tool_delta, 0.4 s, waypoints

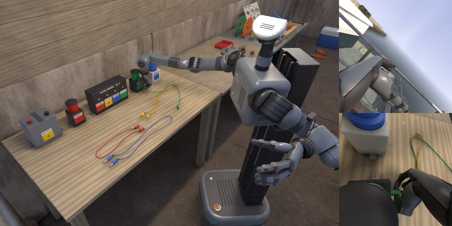R -204 860 1400, -58 81 -6, 79 58 19, 0, tips 14 35 107, 25 59 109, 6 45 63, -14 43 56. L 253 490 429, -98 10 17, 17 1 98, 96, tips 17 13 122, 29 -106 123, 6 -107 125, -18 -107 121. Base. Camera 898, 0 61 79, 100 0 0

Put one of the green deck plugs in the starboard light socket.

R513491506497501505499t506519490i499481488m500500500r500499501 L500500501 B500500500
